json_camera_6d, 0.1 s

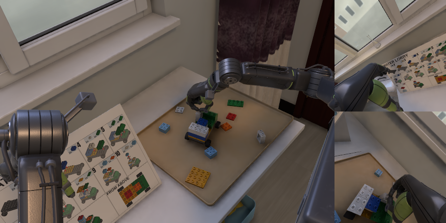R 114 -1 1080, 10 74 67, -85 -29 45, 0, tips 17 36 107, 19 51 108, 7 45 64, -10 41 57, -22 41 51. L -232 132 584, 10 73 67, 84 30 -45, 96, tips 15 12 123, 21 -106 124, 4 -106 125, -13 -107 122, -28 -104 102. Base. Camera 835, -9 -73 -67
{"right": {"position": [0.114, -0.001, 1.080], "rotation": [-0.526, 0.610, -0.593, -0.845, -0.294, 0.447], "gripper": 0.000, "thumb": [0.017, 0.036, 0.107], "index": [0.019, 0.051, 0.108], "middle": [0.007, 0.045, 0.064], "ring": [-0.010, 0.041, 0.057], "little": [-0.022, 0.041, 0.051]}, "left": {"position": [-0.232, 0.132, 0.584], "rotation": [0.534, -0.609, 0.586, 0.840, 0.303, -0.450], "gripper": 0.096, "thumb": [0.015, 0.012, 0.123], "index": [0.021, -0.106, 0.124], "middle": [0.004, -0.106, 0.125], "ring": [-0.013, -0.107, 0.122], "little": [-0.028, -0.104, 0.102]}, "base": [0.000, 0.000, 0.000]}

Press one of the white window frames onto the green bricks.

{"right": {"position": [0.115, 0.001, 1.082], "rotation": [-0.526, 0.610, -0.593, -0.845, -0.294, 0.447], "gripper": 0.000, "thumb": [0.020, 0.054, 0.094], "index": [0.023, 0.035, 0.095], "middle": [0.007, 0.045, 0.062], "ring": [-0.010, 0.042, 0.056], "little": [-0.021, 0.042, 0.051]}, "left": {"position": [-0.232, 0.132, 0.583], "rotation": [0.534, -0.609, 0.586, 0.840, 0.304, -0.449], "gripper": 0.096, "thumb": [0.015, 0.012, 0.123], "index": [0.021, -0.106, 0.124], "middle": [0.004, -0.106, 0.125], "ring": [-0.013, -0.107, 0.122], "little": [-0.028, -0.104, 0.102]}, "base": [0.000, 0.000, 0.000]}
